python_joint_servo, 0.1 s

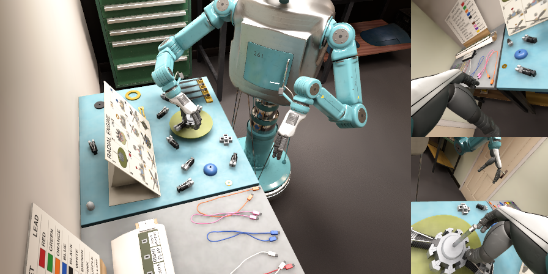R joints 44 42 -36 97 84 -76 -41, 465 -180 79, -7 8 -99, 26 96 6, 53, tips 15 12 124, 21 80 125, 5 80 125. L joints 33 30 -27 131 22 -105 41, 454 195 135, 0 0 -100, -100 0 0, 96, tips 15 12 123, 21 -106 124, 4 -106 125. Torso joints 311. Base. Camera 1258 310 962, -61 -33 -72, -49 87 2
right.servo_j([0.765, 0.732, -0.637, 1.699, 1.473, -1.329, -0.714])
right.gripper.move(0.053)
right.move_thumb(0.015, 0.012, 0.124)
right.move_index(0.021, 0.080, 0.125)
right.move_middle(0.005, 0.080, 0.125)
left.servo_j([0.584, 0.530, -0.474, 2.285, 0.381, -1.835, 0.710])
left.gripper.move(0.096)
left.move_thumb(0.015, 0.012, 0.123)
left.move_index(0.021, -0.106, 0.124)
left.move_middle(0.004, -0.106, 0.125)
torso.move(0.311)
base.move(0.000, 0.000, 0.000)

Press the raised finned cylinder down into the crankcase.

right.servo_j([0.750, 0.733, -0.636, 1.696, 1.476, -1.317, -0.729])
right.gripper.move(0.051)
right.move_thumb(0.015, 0.014, 0.124)
left.servo_j([0.586, 0.529, -0.474, 2.283, 0.382, -1.836, 0.709])
